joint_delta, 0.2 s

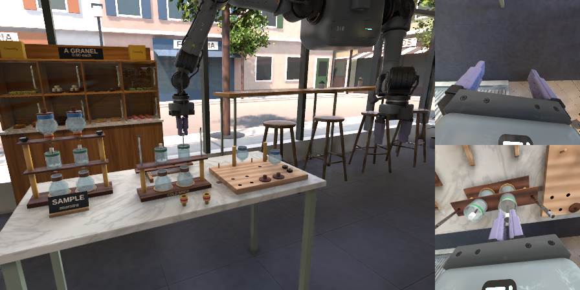R joints -1 101 -85 80 -5 21 76, 64 -747 970, 0 0 -100, -24 97 0, 12. L joints 9 -7 -40 89 -1 -101 41, 389 -50 967, 0 0 -100, 0 100 0, 94. Torso joints 623. Base. Camera 1110 -818 1181, -95 20 -25, 21 98 -2

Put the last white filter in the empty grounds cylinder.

R499464503467497495496496 B500500500
